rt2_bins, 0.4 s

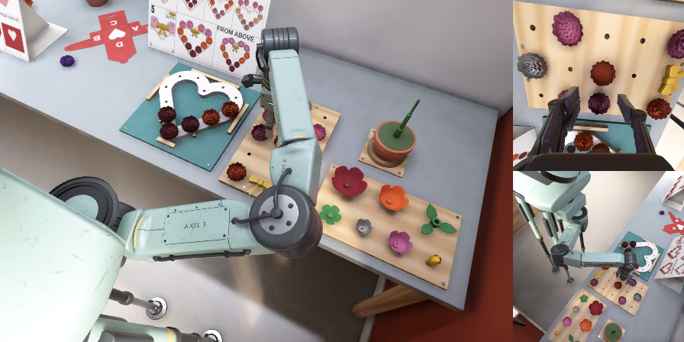R 679 -146 913, 0 1 -100, -99 -11 0, 63. Base. Camera 193 -352 1590, 43 23 -87, 46 -89 -1

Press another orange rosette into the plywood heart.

0 124 106 116 128 128 95 120 128 128 128
